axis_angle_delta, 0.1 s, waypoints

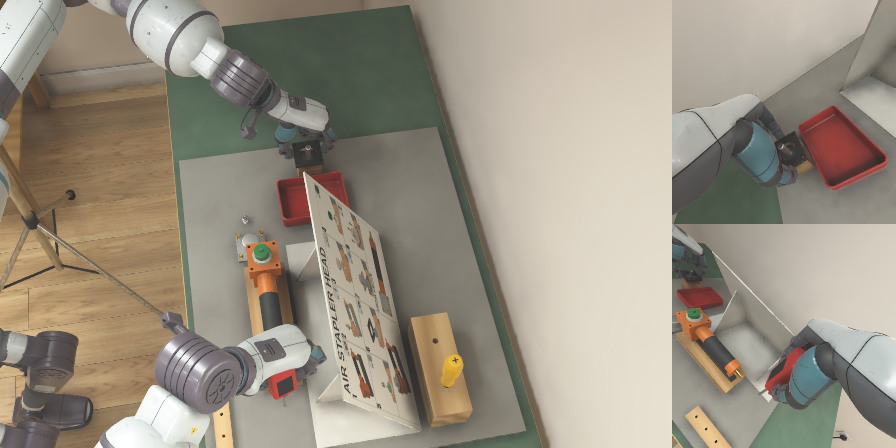R 732 -127 271, 0 1 -100, 84 54 1, 35, tips 23 29 153, 30 85 155, 6 85 154. L 738 424 91, 2 0 -100, -98 -22 -2, 34, tips 21 -21 153, 21 -95 154, 9 -56 79. Base. Camera 816 -545 1465, -1 50 -87, 100 4 2

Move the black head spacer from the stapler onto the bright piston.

right position: 0.0 0.0 0.1; rotation: 0.52 0.70 -0.48 0.4; gripper: 2.2; thumb: 0.4 3.7 -1.2; index: -0.1 -2.5 -0.8; middle: 0.1 -1.4 -0.5
left position: 0.1 0.1 -0.5; rotation: -0.48 0.55 0.68 0.9; gripper: 2.0; thumb: 0.0 -0.9 -0.1; index: 0.2 0.9 -0.1; middle: 0.0 0.0 0.0
base: 0.0 0.0 0.0
